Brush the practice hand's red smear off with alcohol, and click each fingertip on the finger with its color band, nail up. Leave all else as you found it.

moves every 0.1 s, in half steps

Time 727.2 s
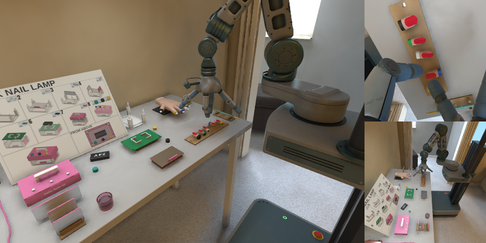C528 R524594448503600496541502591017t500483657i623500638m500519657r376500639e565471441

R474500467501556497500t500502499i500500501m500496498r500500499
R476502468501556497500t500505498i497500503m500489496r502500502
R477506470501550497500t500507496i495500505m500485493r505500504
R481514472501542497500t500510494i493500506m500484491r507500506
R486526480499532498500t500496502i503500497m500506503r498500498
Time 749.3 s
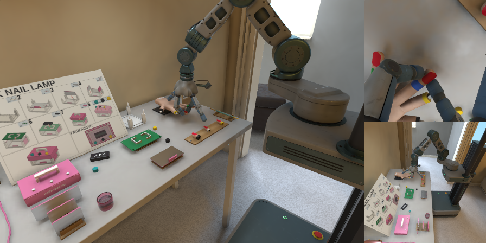C528 R500603473495600507422500438012t500485656i626500636m500515656r375500637e550485452

Rt500497500m500503500
Rm500503500
hold
hold
R500496500
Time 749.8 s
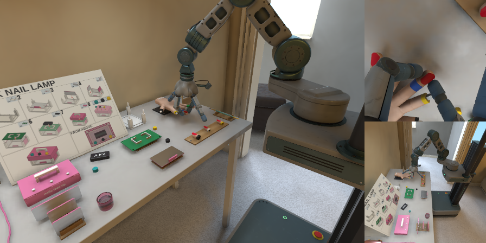C528 R501603472495600506422500438019t500481656i626500636m500519657r377500638e550485452

R500488500
R500472500
R501458497500506500500
R502456489497524499500t500498501i499500501m500502500
R505464479496546501500r499500500
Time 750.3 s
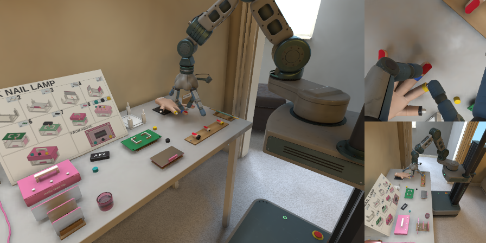C528 R501595471495600506415499448020t500481656i626500636m500520657r377500638e554482450

R509480467494572502500t500497501i498500502m500502501
R511494456493594500500
R512502450493604500500
R512502450493608500500
R513502452493608500500
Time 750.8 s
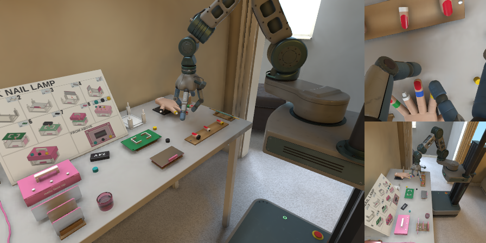C528 R504593459498600503406498533024t500478657i624500638m500522658r376500638e555478445

R513502452494608499500
R510502452496608498500
R512502450495608496500e500494483
R512502450495608496500
R513502452498608497500
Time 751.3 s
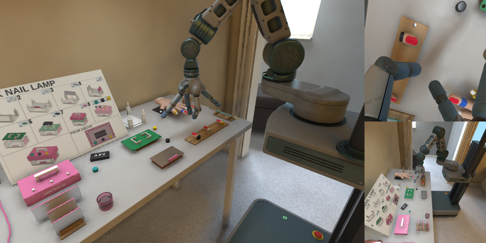C528 R507594446502600499476501597024t500478657i624500638m500522658r376500638e554476440

R512502450499608496500
R512502450498606494500
R513506455498600494500
R510514459498590494500
R506528469499566496500
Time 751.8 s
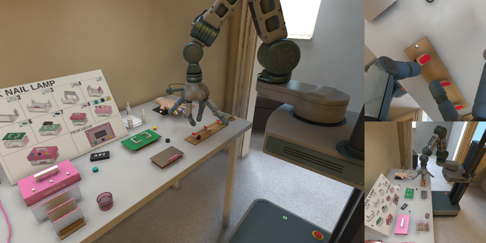C528 R510596434505600496560501580024t500478657i624500638m500522658r376500638e552474434

R505540482501540497500
R503542493499518498500
R502536499
R500520500
hold
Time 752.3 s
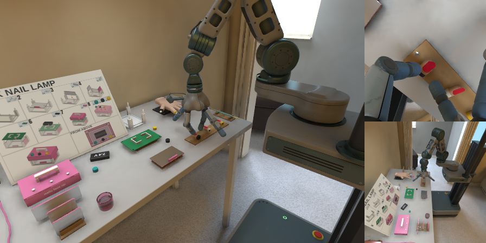C528 R511605432505600495570500572024t500478657i624500638m500522658r376500638e544477433

hold
hold
R497506499500498500500
R496512498
R496518498500498500500
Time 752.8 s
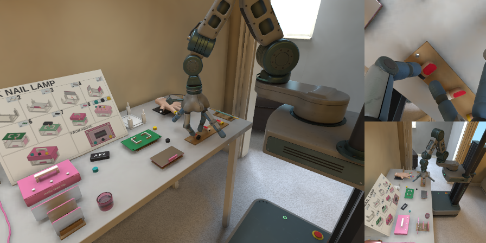C528 R510606432505600495569500573024t500478657i624500638m500522658r376500638e543478433

R499520498500498500500
R502520499
R500520500
R500516500
R500510500
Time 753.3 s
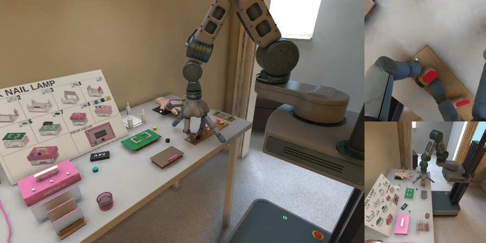C528 R510611432505600495568500573024t500478657i624500638m500521658r376500638e538481433

R500504500
Rm500501500
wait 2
Rt500504500m500496500
hold
Rt500504500
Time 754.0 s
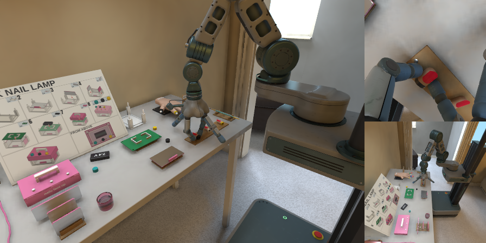C528 R510611432505600495568500573019t500482657i624500638m500519657r376500638e538481433

Rt500504500m500496500
Rt500511494i498500501m500483491r502500501
Rt500522486i495500504m500466477r505500504
R499502498500498500500t500529478i493500506m500455462r507500506
Rt500528480i493500505m500457463r507500505
Rt500527481i493500505m500456463r507500505
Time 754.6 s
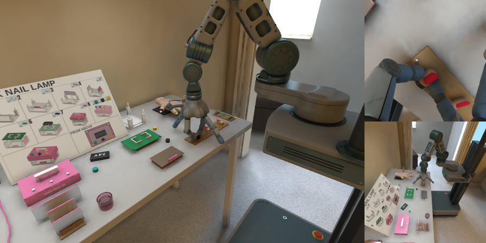C528 R510611432505600495568500574012t500486655i618500643m500517657r382500643e538481433

Ri493500505r507500505
Rt500526482i493500505r507500505
Ri493500505r507500505
Ri493500504r507500504
Rt500525485i514500489r486500489
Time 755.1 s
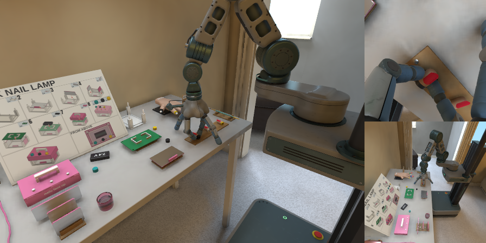C528 R510611432505600495568500574012t500486655i608500650m500517657r392500650e538481433

hold
Ri517500487r483500487
hold
Rt500526483i504500496r496500496
hold
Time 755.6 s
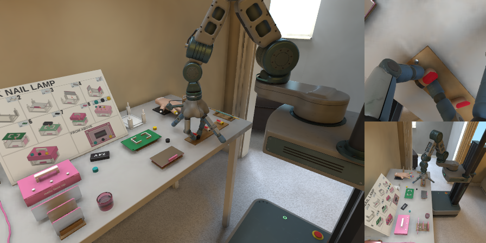C528 R510611432505600495568500574013t500485656i626500636m500516656r374500636e538481433

Rm500458464
hold
hold
hold
R500490500
R500476500
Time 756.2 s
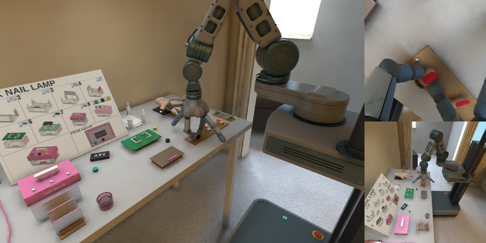C528 R510610432505600495568500574013t500485656i625500636m500516656r374500636e538481433

R500460500
R499452503500498500500
R490450507501486502500
R477454516501470502500
R459468526499448503500
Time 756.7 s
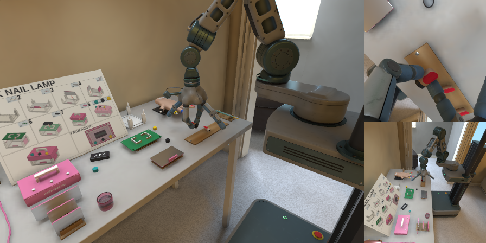C528 R508599433505600496559500581013t500485656i625500636m500516656r374500636e547475433

R445482536501428504500e491514518
R434494546502410506500
R431498548503400505500
R429500549503398505500
R429502549503398505500
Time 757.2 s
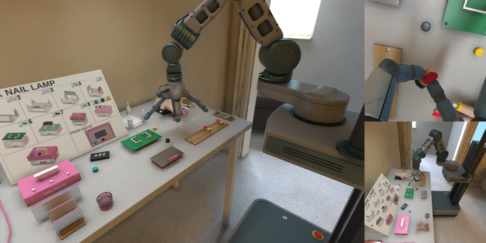C528 R489597446502600500474500596013t500485656i625500636m500516656r374500636e541481437

R433502551505396504500
R437502549507396503500
R439502549507398503500
R444504553507404500500
R455510551507418500500
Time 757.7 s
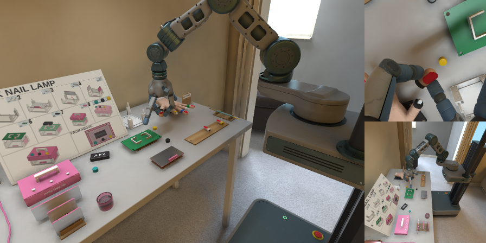C528 R473598460498600505408497538013t500485656i625500636m500516656r374500636e532490442

R466516546506436501500
R481522540503460501500
R493524536503480501500
R501520529
R504512527
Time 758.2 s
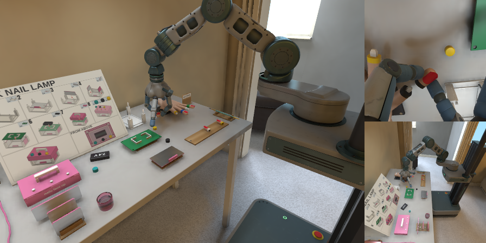C528 R470603469497600507401496513013t500485656i625500636m500516656r374500636e528496447

R504506519
R502502513
hold
R501500502
hold
R500500500
